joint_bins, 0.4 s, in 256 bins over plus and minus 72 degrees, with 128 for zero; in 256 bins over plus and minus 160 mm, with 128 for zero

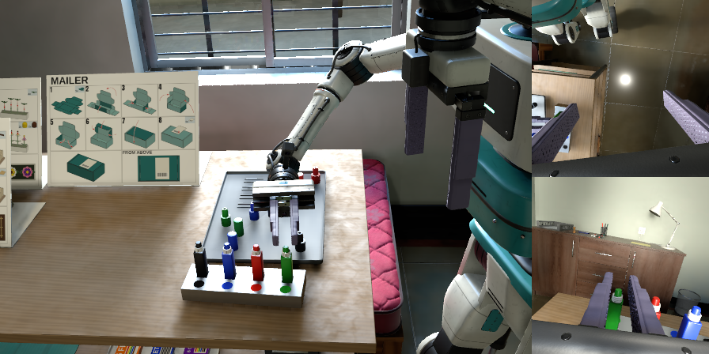R joints 56 54 -96 84 10 51 -134, 462 -94 907, 17 99 -4, 99 -17 1, 24. L joints 152 48 -112 114 -43 99 -118, 310 207 1200, 0 0 -100, 0 100 0, 128. Torso joints 381. Base. Camera 599 831 1591, -10 -86 -51, -99 16 -7

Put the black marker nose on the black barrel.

151 134 117 136 101 125 147 48 128 128 128 128 128 128 128 255 128 128 128 128
